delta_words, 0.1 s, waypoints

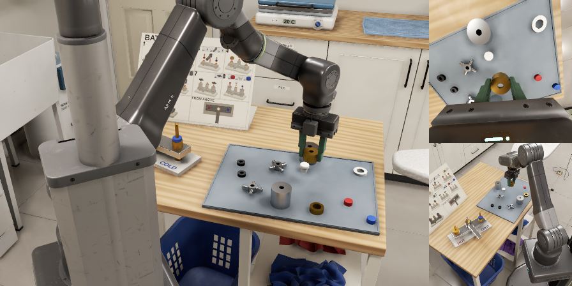R 255 635 1018, 0 100 0, 86 0 -51, 40. Base. Camera 737, 0 51 86, 100 0 0

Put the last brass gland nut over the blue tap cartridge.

R left 49 up 16 away 16 tipaway 0 close 9 B500500500
